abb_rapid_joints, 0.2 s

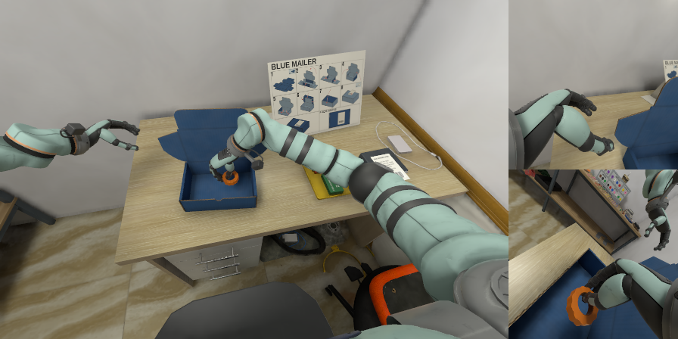R joints 56 28 -46 85 -130 82 126, 487 -10 110, -3 -3 -100, 12 99 -3, 3, tips 12 32 104, 18 47 106, 3 47 105. L joints 87 73 -104 93 -8 6 163, 594 218 211, 6 -74 -67, -100 -9 1, 55, tips 13 -6 105, 18 -73 105, 4 -73 105. Torso joints 262. Base. Head -12 47. Camera 126 -15 620, 58 -14 -80, -21 -98 2
T_ROB_R: MoveAbsJ [55.5,28.2,-46.5,85.4,-130.1,81.8,125.6], vmax, fine, tool0;
T_ROB_R: g_MoveTo 2.8;
T_ROB_R: Set_thumb [12.0,31.8,104.4];
T_ROB_R: Set_index [18.1,47.1,105.9];
T_ROB_R: Set_middle [2.7,47.3,105.2];
T_ROB_L: MoveAbsJ [87.1,72.7,-103.7,92.6,-8.5,5.6,163.5], vmax, fine, tool0;
T_ROB_L: g_MoveTo 54.5;
T_ROB_L: Set_thumb [12.7,-5.9,104.7];
T_ROB_L: Set_index [17.9,-72.9,105.5];
T_ROB_L: Set_middle [3.8,-73.2,105.3];
Set_torso [261.7];
Set_base [0.0,0.0,0.0];
Set_head [-12.0,46.9];

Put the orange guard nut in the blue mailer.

T_ROB_R: MoveAbsJ [55.6,22.3,-47.8,80.2,-132.1,77.3,125.8], vmax, fine, tool0;
T_ROB_R: g_MoveTo 0.0;
T_ROB_R: Set_thumb [15.7,55.8,93.3];
T_ROB_R: Set_index [16.3,28.8,97.6];
T_ROB_R: Set_middle [3.9,39.8,101.0];
T_ROB_L: g_MoveTo 54.6;
T_ROB_L: Set_thumb [12.6,-5.4,104.9];
T_ROB_L: Set_index [18.0,-73.6,105.5];
T_ROB_L: Set_middle [3.7,-73.7,105.3];
Set_base [0.1,-0.1,0.0];
